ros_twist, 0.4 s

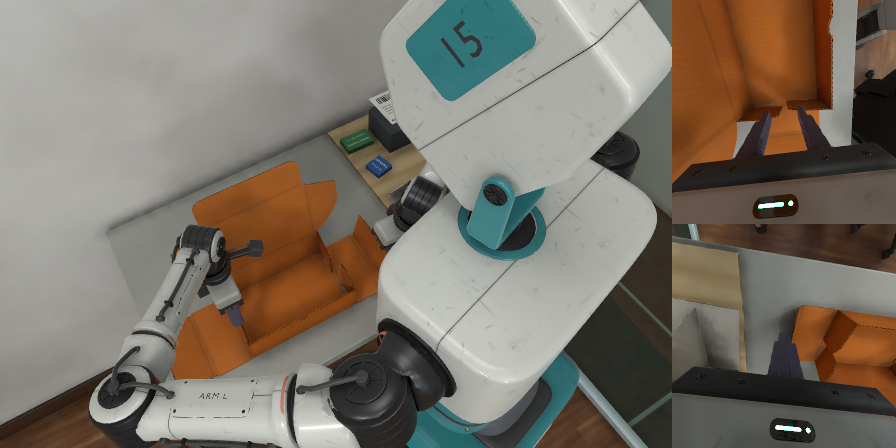R 329 -122 818, 25 0 -97, 26 96 7, 0. L 462 218 829, 1 0 -100, -96 27 -1, 49. Base. Camera -67 376 1847, 43 -37 -82, -70 -71 -4

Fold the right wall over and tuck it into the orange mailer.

right_twist: {linear: {x: 0.028, y: 0.092, z: 0.053}, angular: {x: 0.22, y: 0.05, z: 0.06}}
right_gripper: {position: 0.043}
left_twist: {linear: {x: 0.000, y: 0.000, z: 0.000}, angular: {x: 0.00, y: 0.00, z: 0.00}}
left_gripper: {position: 0.050}
cmd_vel: {linear: {x: 0.000, y: 0.000}, angular: {z: 0.000}}
